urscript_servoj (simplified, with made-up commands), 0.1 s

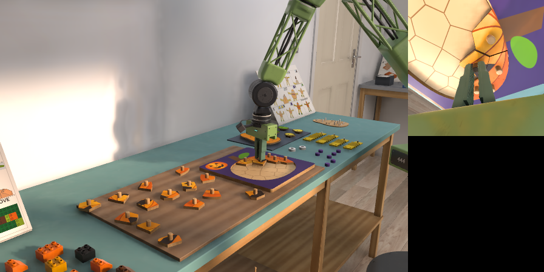R joints 15 37 121 0 22 -32, 707 -174 29, 0 0 -100, 29 -96 0, 10. Torso joints 557. Base. Camera 1290 1028 497, -29 -92 -28, -95 30 0
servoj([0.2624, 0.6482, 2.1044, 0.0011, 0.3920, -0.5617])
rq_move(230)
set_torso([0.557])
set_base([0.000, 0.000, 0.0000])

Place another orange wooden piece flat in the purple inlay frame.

servoj([0.2645, 0.6531, 2.1031, 0.0013, 0.3877, -0.5638])
rq_move(235)
set_base([0.000, 0.000, 0.0002])
